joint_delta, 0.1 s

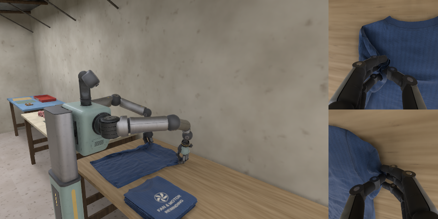R joints 93 35 -117 65 -59 24 -146, 639 -270 35, 0 24 -97, 1 -97 -24, 0, tips 0 -4 141, 23 4 144, 0 13 147, -23 3 143. L joints 97 8 -116 74 -72 -3 -115, 643 99 73, 23 19 -96, 1 -98 -19, 2, tips 0 5 142, 23 -1 144, 0 -14 147, -23 -2 144. Torso joints 722. Base. Camera -483 -1174 804, 70 67 -24, 70 -72 1

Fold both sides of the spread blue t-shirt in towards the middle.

R500500500499500501500500t500507496i500499499m500489496r500500501 L478447487456495484519498t500491495m500513496r500502499
